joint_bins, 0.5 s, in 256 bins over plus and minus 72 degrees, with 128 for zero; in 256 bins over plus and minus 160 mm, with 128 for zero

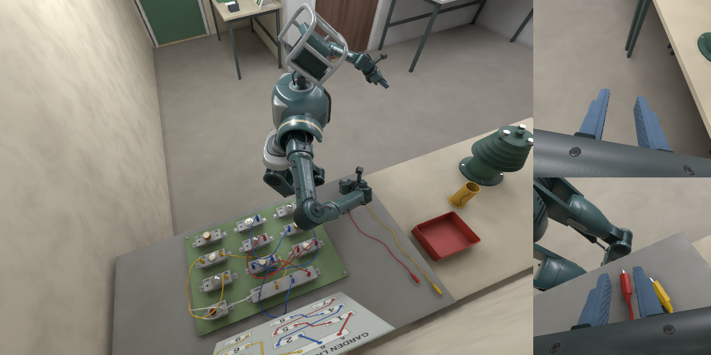R joints 71 79 -101 122 125 -53 90, 275 -193 43, -23 72 -65, 95 30 0, 27. L joints 70 91 -66 134 50 -65 -117, 450 379 207, 74 15 -65, 19 -98 -1, 30. Torso joints 374. Base. Camera 115 -897 1005, -19 57 -80, 98 20 -9

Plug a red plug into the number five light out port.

122 125 126 124 127 134 124 62 128 128 128 128 128 128 128 70 128 128 128 128
